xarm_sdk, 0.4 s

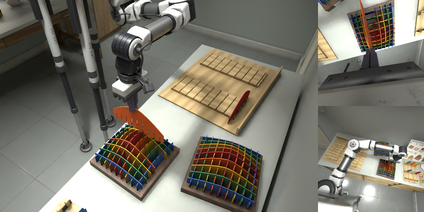R 598 -438 1071, 1 0 -100, -8 -100 0, 1. Base. Camera 965 -888 1631, -37 62 -69, 85 52 1
arm.set_servo_cartesian([597.9, -438.3, 1070.9, 179.8, -0.4, -4.3])
arm.set_gripper_position(6)
base.move(0.0, 0.0, 0.0)

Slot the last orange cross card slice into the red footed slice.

arm.set_servo_cartesian([598.5, -438.3, 1042.6, 179.7, -0.4, -4.3])
arm.set_gripper_position(4)
